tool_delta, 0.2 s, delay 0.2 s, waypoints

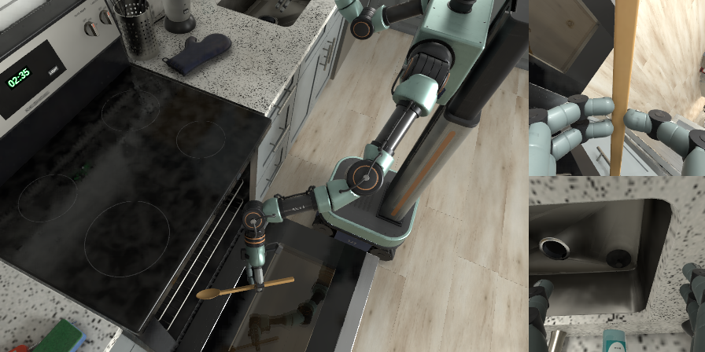R 140 843 1453, -40 90 19, -43 0 -90, 126, tips 0 -75 146, 12 74 147, -12 74 147. L 31 1097 329, 6 77 -63, 21 -63 -75, 8, tips 0 15 129, 12 -10 130, -12 -10 130. Camera 1834, 4 83 55, 100 -5 0

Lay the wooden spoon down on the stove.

R500500500501501500500 L472558416516515475492t500484490i500513493m500514491
